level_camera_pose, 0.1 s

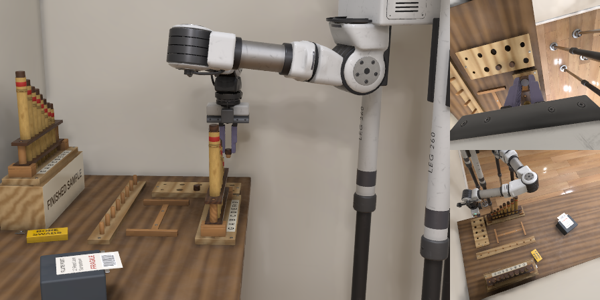R 6 421 1717, 0 100 1, 100 0 -6, 17. Base. Camera 1308, 0 24 97, 100 1 0
R502605679500600501600500494017 B500500500

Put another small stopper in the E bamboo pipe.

R499599667500600500600500494014
